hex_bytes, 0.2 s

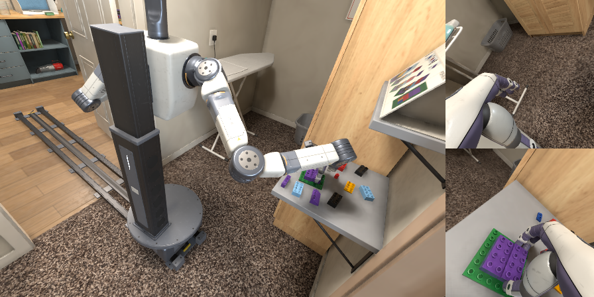R 460 577 631, -1 100 0, 50 0 87, 57, tips 15 9 125, 24 81 126, 6 81 125, -10 43 56, -22 42 51. L -331 621 1232, 0 100 0, -95 0 -31, 96, tips 15 12 123, 21 -106 124, 4 -106 125, -13 -107 122, -28 -104 102. Camera 610, 6 60 79, 100 -10 0

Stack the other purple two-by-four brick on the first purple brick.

80380281D8008008008EE800800800800800800800800800800800800800800800800800800800800800000800800800800800800800800800800800800800800800
